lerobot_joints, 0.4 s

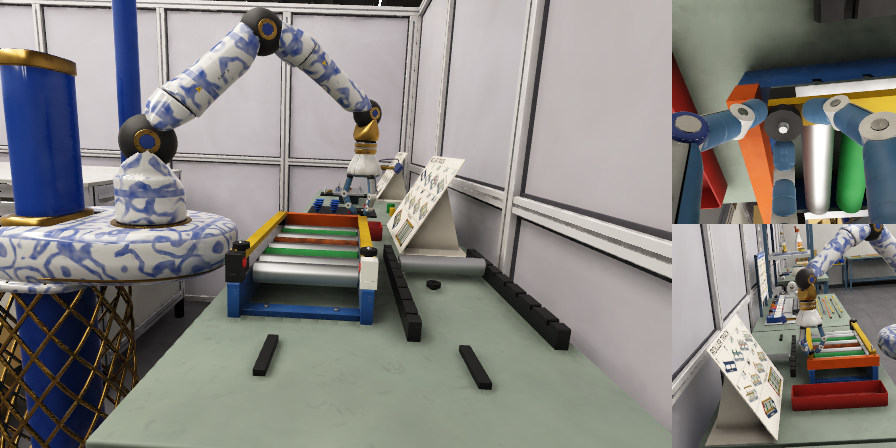R joints -24 38 7 87 -5 55 158, 519 251 120, 0 0 -100, -58 -81 -1, 31, tips 0 -23 147, 21 12 146, -20 12 147. Torso joints 579. Base. Camera 486 -837 286, -3 98 -19, 100 4 4
{"j1.pos": -23.8, "j2.pos": 37.7, "j3.pos": 7.0, "j4.pos": 86.9, "j5.pos": -5.1, "j6.pos": 55.4, "j7.pos": 157.8, "grip.pos": 22, "thumb_x.pos": 0.0, "thumb_y.pos": -22.8, "thumb_z.pos": 147.0, "index_x.pos": 21.2, "index_y.pos": 12.2, "index_z.pos": 146.4, "middle_x.pos": -20.4, "middle_y.pos": 12.0, "middle_z.pos": 146.8, "t1.pos": 578.9, "forward.pos": 0.0, "left.pos": 0.0, "turn_left.pos": 0.0}

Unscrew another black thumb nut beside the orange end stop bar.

{"j1.pos": -21.9, "j2.pos": 37.8, "j3.pos": 9.9, "j4.pos": 86.9, "j5.pos": -7.1, "j6.pos": 55.6, "j7.pos": 146.0, "grip.pos": 7, "thumb_x.pos": 0.0, "thumb_y.pos": -12.7, "thumb_z.pos": 143.0, "index_x.pos": 10.6, "index_y.pos": 5.4, "index_z.pos": 142.3, "middle_x.pos": -9.0, "middle_y.pos": 4.9, "middle_z.pos": 141.8, "t1.pos": 578.9, "forward.pos": 0.0, "left.pos": 0.0, "turn_left.pos": 0.0}
